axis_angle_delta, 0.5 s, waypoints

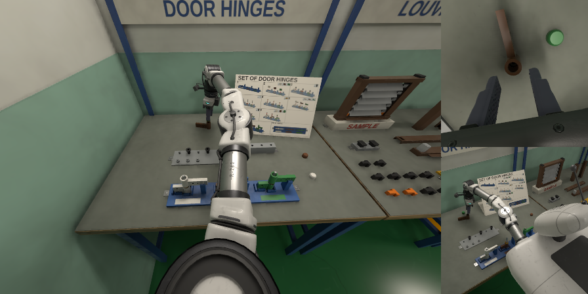R 953 27 84, 4 12 -99, 97 -26 1, 37. Base. Camera 252 -4 518, 72 -3 -69, -4 -100 0

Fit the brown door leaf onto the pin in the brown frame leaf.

position: 0.0 0.6 -5.9
base: 0.0 0.0 0.0
